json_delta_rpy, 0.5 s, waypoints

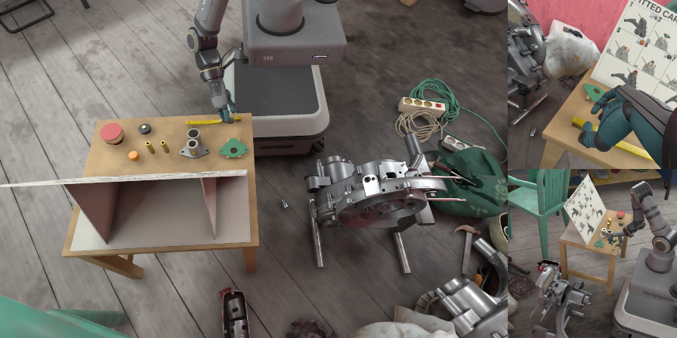R 348 -153 444, 9 35 -93, 99 -11 5, 8, tips 14 24 91, 15 55 91, 6 36 62. Base. Camera 881 -108 1099, -48 1 -88, 4 100 -1

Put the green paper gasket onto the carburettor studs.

{"arm": {"position": {"x": 37.7, "y": -0.3, "z": 48.7}, "rotation": {"roll": 0.1, "pitch": 0.0, "yaw": 0.0}, "thumb": {"thumb_x": -0.1, "thumb_y": 0.3, "thumb_z": -0.1}, "index": {"index_x": 0.1, "index_y": 0.6, "index_z": -0.1}, "middle": {"middle_x": 0.0, "middle_y": -0.1, "middle_z": 0.3}}, "base": {"forward": 0.5, "left": 0.0, "turn_left": 0.0}}
